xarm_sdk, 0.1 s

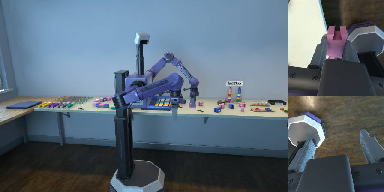R 351 -482 249, 0 0 -100, 0 -100 0, 94. L 511 264 119, 0 0 -100, -35 -94 0, 34. Base. Camera 372 -1615 641, -17 96 -23, 98 17 -3
right.set_servo_cartesian([350.9, -481.6, 249.4, -180.0, 0.1, 0.0])
right.set_gripper_position(850)
left.set_servo_cartesian([511.3, 264.0, 119.4, -179.9, 0.0, -20.3])
left.set_gripper_position(311)
base.move(0.0, 0.0, 0.0)

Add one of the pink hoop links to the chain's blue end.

right.set_servo_cartesian([349.6, -481.7, 250.0, -180.0, 0.0, 0.0])
left.set_servo_cartesian([510.3, 264.2, 120.1, -179.9, -0.1, -20.3])
left.set_gripper_position(3)
base.move(-57.2, 0.0, -0.1)
